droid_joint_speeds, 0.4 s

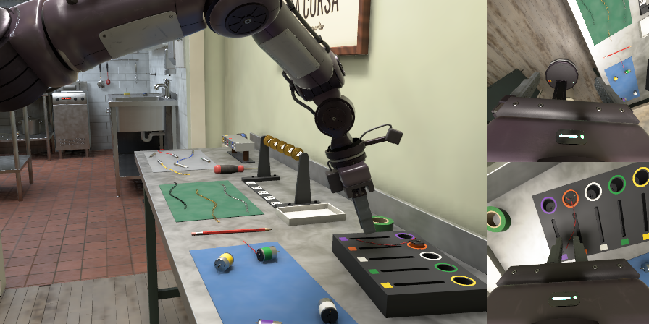R joints -44 116 15 75 -60 8 169, 469 -639 71, 9 -30 -95, -96 -29 0, 21. L joints 156 -15 -146 67 -21 85 -165, 509 -54 395, 0 0 -100, 0 -100 0, 110. Torso joints 721. Camera -383 -708 353, 92 33 -20, 34 -94 0

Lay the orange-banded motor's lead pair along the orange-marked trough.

[-0.24, -0.09, 0.29, -0.01, -0.08, -0.15, 0.12, 0.81, 0.00, 0.00, 0.00, 0.00, 0.00, 0.00, 0.00, 0.00, -0.001]
